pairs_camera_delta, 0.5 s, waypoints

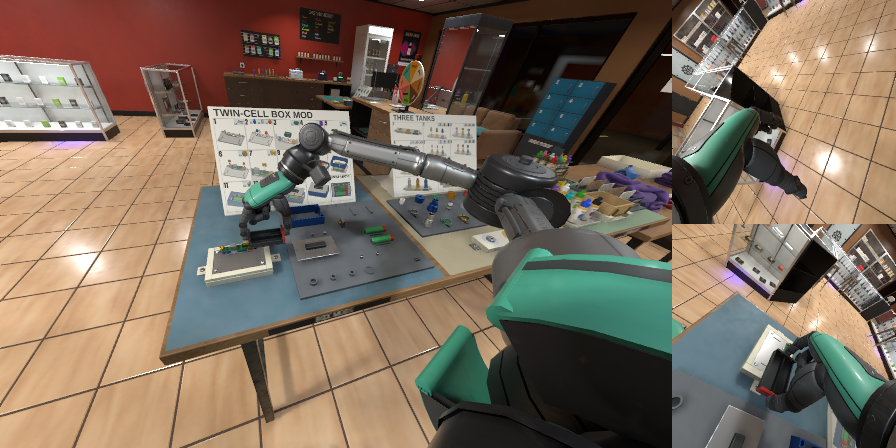R -153 18 491, -12 81 58, -94 10 -33, 48, tips 15 5 125, 15 89 126, 6 45 63, -10 43 56, -22 42 51. L -549 43 26, -9 80 59, 95 25 -20, 96, tips 15 12 123, 21 -106 124, 4 -106 125, -13 -107 122, -28 -104 102. Base. Head -40 30. Camera 397, 9 -80 -59

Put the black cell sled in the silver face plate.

R: position x=-53 y=+25 z=-23 rotation rx=+0.1 ry=-0.6 rz=+0.0 grip=-16 thumb thumb_x=+1 thumb_y=+16 thumb_z=+0 index index_x=+1 index_y=-16 index_z=+0 middle middle_x=+0 middle_y=-1 middle_z=+1 ring ring_x=+0 ring_y=-1 ring_z=+0 little little_x=+0 little_y=+0 little_z=+0 | L: position x=+0 y=+0 z=+0
